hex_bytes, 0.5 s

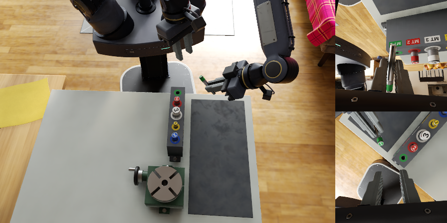R 18 609 524, 13 99 -10, -75 3 -66, 26. L 101 722 482, -69 68 25, -40 -7 -91, 10. Camera 874, -4 88 48, 100 5 0

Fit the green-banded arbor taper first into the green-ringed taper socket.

7E57CB8008008067E2C425AA7DD8D776B3A97A5FFB
